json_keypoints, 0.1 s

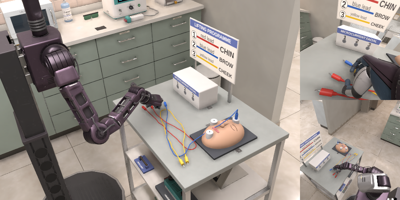R 465 -144 32, 8 41 -91, 98 -20 0, 12, tips 14 22 91, 14 57 92, 5 37 62, -9 34 56, -18 33 50. Base. Camera -94 -1254 938, 36 74 -57, 87 -48 -8
{"arm": {"points": [454.8, -193.5, 141.1, 449.1, -141.0, 32.1, 480.5, -147.4, 32.1], "thumb": [14.3, 22.1, 90.7], "index": [14.5, 56.9, 91.6], "middle": [5.4, 36.5, 62.3], "ring": [-8.5, 33.8, 55.8], "little": [-18.0, 33.0, 50.2]}, "base": [0.0, 0.0, 0.000]}

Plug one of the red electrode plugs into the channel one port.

{"arm": {"points": [455.7, -189.4, 140.9, 449.9, -137.1, 31.9, 481.6, -143.5, 31.9], "thumb": [14.4, 21.9, 90.8], "index": [14.5, 57.0, 91.6], "middle": [5.4, 36.8, 62.8], "ring": [-8.6, 33.6, 56.1], "little": [-17.6, 33.3, 49.9]}, "base": [0.0, -0.1, 0.000]}
